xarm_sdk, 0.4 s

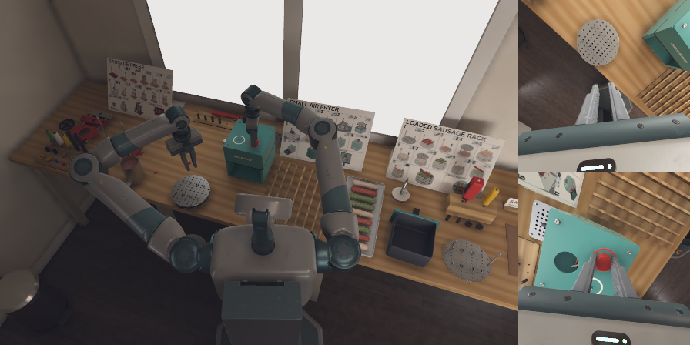R 699 61 236, 0 1 -100, -100 6 0, 33. L 488 306 318, 0 0 -100, 55 -83 0, 21. Base. Camera -448 -35 1446, 62 5 -78, 3 -100 -4
right.set_servo_cartesian([699.2, 60.8, 236.5, 179.9, 0.6, -93.3])
right.set_gripper_position(217)
left.set_servo_cartesian([488.3, 306.4, 317.9, 179.9, -0.1, 33.5])
left.set_gripper_position(138)
base.move(0.0, 0.0, 0.0)

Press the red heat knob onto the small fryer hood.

right.set_servo_cartesian([699.0, 60.3, 235.0, 179.9, 0.0, -93.3])
right.set_gripper_position(317)
left.set_servo_cartesian([490.1, 306.2, 317.3, 180.0, -0.1, 33.5])
base.move(0.0, -0.1, 0.0)
